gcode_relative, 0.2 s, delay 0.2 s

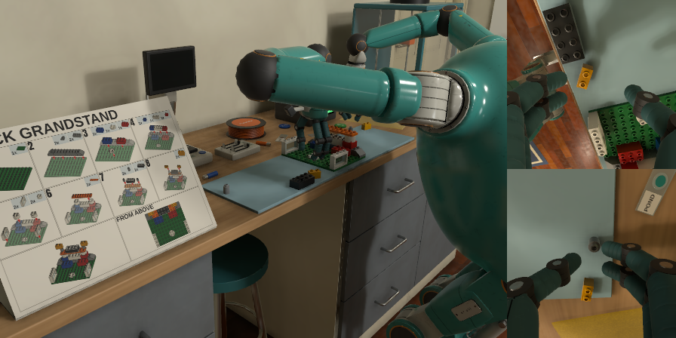R 521 -216 70, -1 0 -100, 100 1 -1, 20, tips 0 -19 146, 12 18 147, -12 18 147. L 382 194 86, 2 -1 -100, 95 -31 2, 58, tips 0 43 146, 12 -32 147, -12 -33 147. Base. Camera -319 1129 494, 65 -67 -37, -72 -70 0

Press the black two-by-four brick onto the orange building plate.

T1 G91 G1 X0.0 Y0.0 Z0.0 A0.0 B0.0 C0.0 S20.4
T2 G91 G1 X-4.8 Y15.5 Z-3.9 A0.1 B0.1 C5.1 S42.0
T2 M100 (index) 0.0 1.6 -0.5
T2 M100 (middle) 0.0 2.0 -0.5
